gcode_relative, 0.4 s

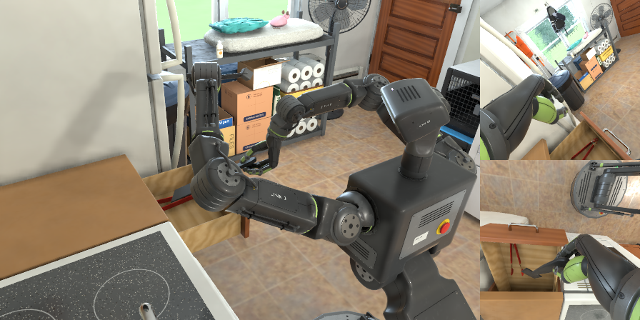R 406 245 245, 45 75 -48, -31 -38 -87, 6, tips 15 36 124, 20 56 126, 5 57 125, -12 50 121, -28 53 110. L 520 295 430, 36 -23 -91, -84 34 -42, 3, tips 15 -33 124, 16 -59 125, 6 -43 74, -10 -41 66, -21 -39 60. Camera -461 793 908, 72 -44 -54, -51 -86 1

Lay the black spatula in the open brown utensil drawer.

T1 G91 G1 X0.1 Y0.7 Z0.0 A-0.2 B0.1 C-0.1 S0.0
T2 G91 G1 X5.2 Y-24.2 Z2.3 A7.2 B-12.9 C-5.5 S4.9
T2 M100 (thumb) 0.1 -1.2 0.1
